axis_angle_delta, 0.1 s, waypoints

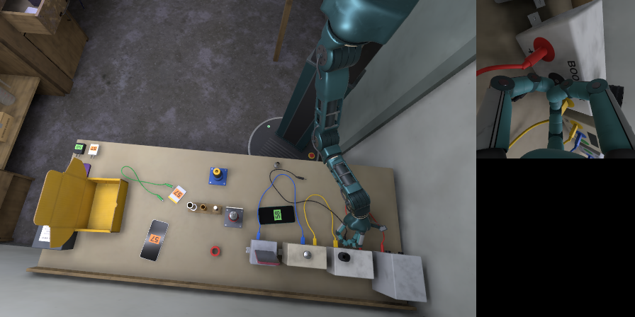R 448 476 51, 72 38 -58, 69 -47 55, 1, tips 0 -11 140, -3 -2 129, -10 6 139. Base. Camera 688 71 1072, -24 -17 -95, -61 80 1

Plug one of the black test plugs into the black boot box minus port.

position: -1.2 -0.9 0.0; rotation: 0.10 0.64 -0.76 3.3; gripper: 0.4; thumb: 0.0 -0.2 -0.3; index: 1.3 0.7 0.8; middle: -0.1 0.0 -0.3
base: 0.0 0.0 0.0
